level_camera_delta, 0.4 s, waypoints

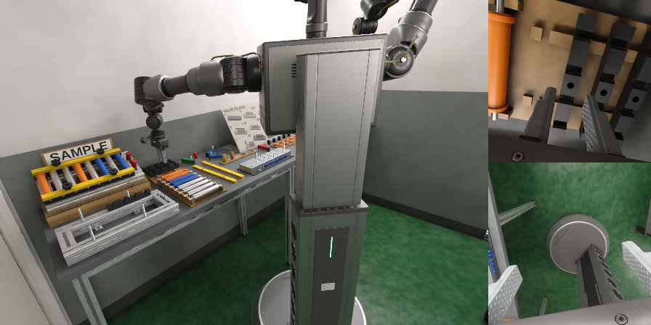R 496 102 1122, 0 100 0, 81 0 -58, 110. L -461 441 1199, 0 100 0, -69 0 73, 30. Base. Camera 525, -3 38 93, 100 7 0

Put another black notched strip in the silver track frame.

R500500499 L498550500501500500500
